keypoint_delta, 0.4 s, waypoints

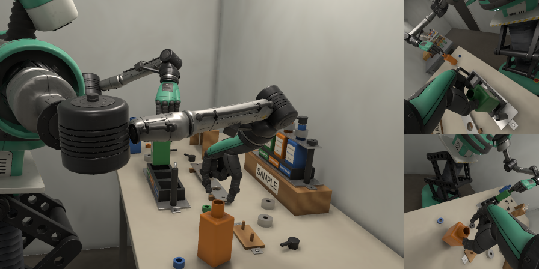R 57 332 760, 0 100 -1, -73 1 69, 28, tips 15 18 124, 15 76 125, 6 44 74, -10 40 66, -22 39 59. L -108 315 1212, 0 100 1, -1 -1 100, 11, tips 15 -29 124, 16 -66 125, 6 -45 63, -10 -43 56, -22 -41 51. Base. Camera 1293, 2 27 96, 100 -6 0

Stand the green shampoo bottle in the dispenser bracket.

Rt500500500m499500500r500500499l501501500 L500508499502501487502500509t501488497i502511497m500500500r500500500l500500500 B500500500
